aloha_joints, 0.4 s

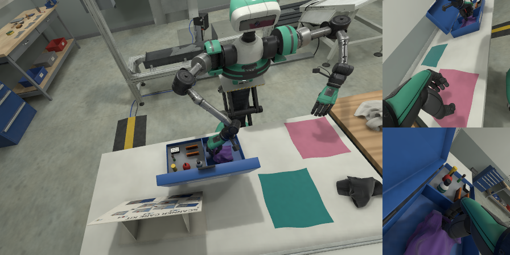R joints 111 41 -128 98 -104 92 -33, 488 -297 901, 0 -1 -100, -1 -100 1, 0, tips 15 42 122, 21 56 125, 4 56 125, -12 52 122, -28 54 109. L joints 57 100 -58 129 104 -46 -20, 382 291 988, 0 0 -100, -71 70 0, 44, tips 15 -17 124, 21 -76 125, 4 -76 125, -12 -77 122, -28 -79 109. Torso joints 281. Base. Camera 974 -364 1781, -62 -4 -78, 12 98 -14
[0.989, 1.752, -1.010, 2.248, 1.811, -0.803, -0.355, 0.46, 0.015, -0.017, 0.124, 0.021, -0.076, 0.125, 0.004, -0.076, 0.125, -0.012, -0.077, 0.122, -0.028, -0.079, 0.109, 1.930, 0.720, -2.232, 1.711, -1.809, 1.611, -0.583, 0.00, 0.015, 0.042, 0.122, 0.021, 0.056, 0.125, 0.004, 0.056, 0.125, -0.012, 0.052, 0.122, -0.028, 0.054, 0.109, 0.281, 0.000, 0.000, 0.000]

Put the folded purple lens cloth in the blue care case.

[0.989, 1.753, -1.010, 2.248, 1.812, -0.802, -0.356, 0.46, 0.015, -0.018, 0.124, 0.021, -0.076, 0.125, 0.004, -0.077, 0.125, -0.012, -0.077, 0.122, -0.028, -0.079, 0.109, 1.911, 0.704, -2.233, 1.700, -1.813, 1.601, -0.570, 0.00, 0.017, 0.049, 0.120, 0.020, 0.051, 0.123, 0.004, 0.054, 0.123, -0.012, 0.053, 0.122, -0.028, 0.055, 0.109, 0.281, 0.000, 0.000, 0.000]
